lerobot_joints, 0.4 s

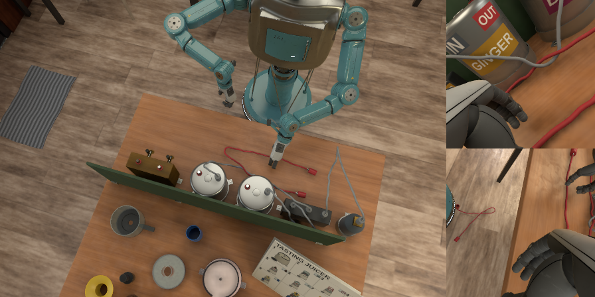R joints 87 54 -97 122 67 -73 12, 399 -229 882, -13 -47 -87, 50 73 -47, 30, tips 15 24 124, 22 70 126, 4 69 125. L joints 56 15 -61 76 20 -67 55, 605 75 810, 0 -5 -100, -100 0 0, 42, tips 15 -18 125, 21 -75 126, 4 -76 125. Torso joints 297. Base. Camera 1129 66 2409, -30 -14 -94, -29 96 -5
{"right_j1.pos": 87.2, "right_j2.pos": 54.0, "right_j3.pos": -96.9, "right_j4.pos": 122.3, "right_j5.pos": 66.5, "right_j6.pos": -73.5, "right_j7.pos": 11.6, "right_grip.pos": 32, "right_thumb_x.pos": 15.3, "right_thumb_y.pos": 24.2, "right_thumb_z.pos": 124.2, "right_index_x.pos": 21.6, "right_index_y.pos": 69.7, "right_index_z.pos": 125.6, "right_middle_x.pos": 3.7, "right_middle_y.pos": 69.5, "right_middle_z.pos": 125.0, "left_j1.pos": 56.3, "left_j2.pos": 15.4, "left_j3.pos": -61.1, "left_j4.pos": 75.6, "left_j5.pos": 20.3, "left_j6.pos": -66.7, "left_j7.pos": 54.8, "left_grip.pos": 44, "left_thumb_x.pos": 15.3, "left_thumb_y.pos": -18.3, "left_thumb_z.pos": 124.7, "left_index_x.pos": 21.0, "left_index_y.pos": -75.0, "left_index_z.pos": 125.6, "left_middle_x.pos": 3.9, "left_middle_y.pos": -75.5, "left_middle_z.pos": 125.3, "t1.pos": 297.4, "forward.pos": 0.0, "left.pos": 0.0, "turn_left.pos": 0.0}

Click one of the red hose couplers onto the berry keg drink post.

{"right_j1.pos": 87.2, "right_j2.pos": 54.0, "right_j3.pos": -96.9, "right_j4.pos": 122.3, "right_j5.pos": 66.5, "right_j6.pos": -73.5, "right_j7.pos": 11.6, "right_grip.pos": 32, "right_thumb_x.pos": 15.5, "right_thumb_y.pos": 24.2, "right_thumb_z.pos": 124.2, "right_index_x.pos": 21.6, "right_index_y.pos": 69.8, "right_index_z.pos": 125.6, "right_middle_x.pos": 3.6, "right_middle_y.pos": 69.5, "right_middle_z.pos": 125.0, "left_j1.pos": 56.6, "left_j2.pos": 15.6, "left_j3.pos": -60.9, "left_j4.pos": 76.3, "left_j5.pos": 20.6, "left_j6.pos": -67.5, "left_j7.pos": 54.7, "left_grip.pos": 42, "left_thumb_x.pos": 15.3, "left_thumb_y.pos": -18.8, "left_thumb_z.pos": 124.8, "left_index_x.pos": 21.0, "left_index_y.pos": -74.7, "left_index_z.pos": 125.7, "left_middle_x.pos": 3.9, "left_middle_y.pos": -74.8, "left_middle_z.pos": 125.3, "t1.pos": 297.4, "forward.pos": 0.1, "left.pos": -0.2, "turn_left.pos": 0.0}
